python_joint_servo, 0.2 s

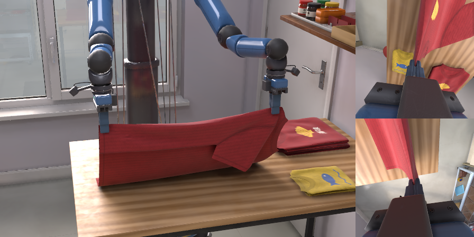R joints 9 51 51 1 -97 -98, 715 -314 284, 8 0 -100, 100 -1 8, 4. L joints 8 51 50 0 -97 -98, 719 304 284, 9 1 -100, -100 1 -9, 4. Torso joints 831. Base. Camera 2189 -512 944, -88 27 -39, 29 96 1
right.servo_j([0.159, 0.890, 0.896, 0.014, -1.701, -1.715])
right.gripper.move(0.004)
left.servo_j([0.139, 0.897, 0.881, 0.007, -1.691, -1.716])
left.gripper.move(0.004)
torso.move(0.831)
base.move(0.000, 0.000, 0.000)

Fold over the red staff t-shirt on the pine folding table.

right.servo_j([0.160, 0.880, 0.976, 0.025, -1.695, -1.714])
right.gripper.move(0.001)
left.servo_j([0.141, 0.886, 0.964, 0.020, -1.685, -1.714])
left.gripper.move(0.000)
